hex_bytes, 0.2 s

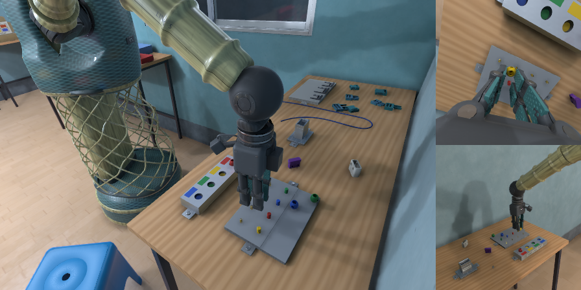R 51 388 364, 0 100 -1, 49 0 87, 18. Camera 465, -4 57 82, 100 7 0

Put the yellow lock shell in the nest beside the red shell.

9A392B80280D8028F8E16
